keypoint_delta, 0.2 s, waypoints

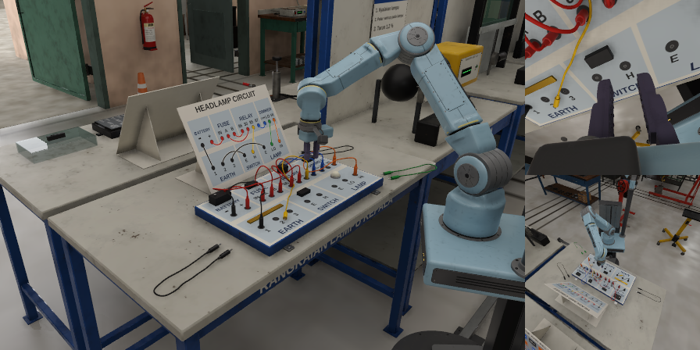R 144 551 1284, -1 100 -2, 86 1 52, 23. Base. Camera 666, 0 43 90, 100 0 0

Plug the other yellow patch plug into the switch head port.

R474493503528491448530491443
